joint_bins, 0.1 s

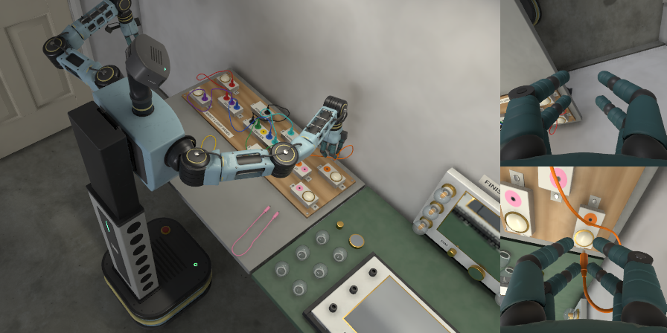R joints 84 35 -77 50 69 -95 -1, 619 -365 155, 3 -19 -98, 97 25 -2, 22, tips 19 -19 131, 19 19 131, -19 11 129, -19 -11 129. L joints 108 108 -90 107 92 -100 -109, 336 528 229, 13 -5 -99, 33 95 0, 33, tips 19 25 131, 19 -25 131, -19 -25 131, -19 24 131. Torso joints 686. Base. Camera -440 -940 1500, 45 42 -79, 74 -66 7

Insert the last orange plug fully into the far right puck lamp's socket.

124 125 124 129 121 132 135 51 128 128 128 128 128 128 128 128 128 128 128 128 128 128 128 128 128 128 128 76 128 128 128 128 128 128 128 128 128 128 128 128 128 128 128 128
